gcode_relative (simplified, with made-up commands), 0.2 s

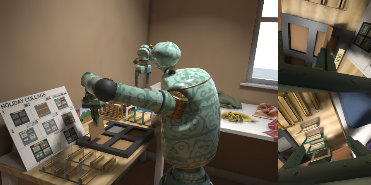R 324 -366 236, -1 0 -100, -50 -87 0, 110. L 499 126 126, -17 2 -99, 94 -28 -17, 3. Base. Camera 152 1371 605, 11 -96 -24, -99 -12 6

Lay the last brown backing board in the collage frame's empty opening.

T2 G91 G1 X-16.4 Y-47.0 Z-4.3 A0.7 B3.6 C0.2 S0.0
